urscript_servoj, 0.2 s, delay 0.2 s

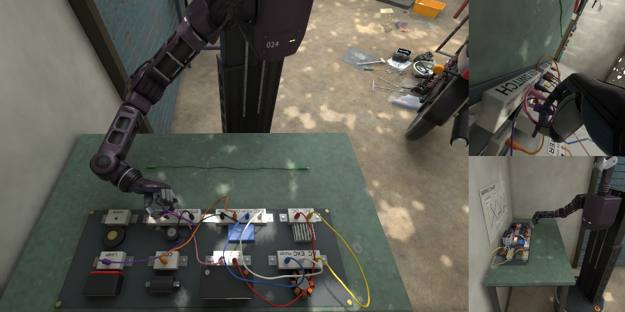R joints -5 52 16 66 126 -73 -169, 442 -439 65, 92 10 -37, -11 99 1, 2, tips 15 26 91, 16 44 92, 6 38 52, -9 37 46, -18 35 42. Torso joints 694. Base. Camera 688 -334 636, -54 17 -83, 31 95 0
servoj([-0.0898, 0.8994, 0.2787, 1.1515, 2.1986, -1.2666, -2.9555])
rq_move(248)
set_thumb([0.015, 0.026, 0.091])
set_index([0.016, 0.044, 0.092])
set_middle([0.006, 0.038, 0.052])
set_ring([-0.009, 0.037, 0.046])
set_little([-0.018, 0.035, 0.042])
set_torso([0.694])
set_base([0.000, 0.000, 0.0000])

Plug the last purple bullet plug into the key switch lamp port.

servoj([-0.0594, 0.8738, 0.2598, 1.0919, 2.1867, -1.2874, -3.0015])
rq_move(255)
set_thumb([0.016, 0.040, 0.085])
set_index([0.019, 0.031, 0.085])
set_middle([0.006, 0.037, 0.053])
set_ring([-0.009, 0.037, 0.047])
set_base([0.000, 0.000, 0.0003])
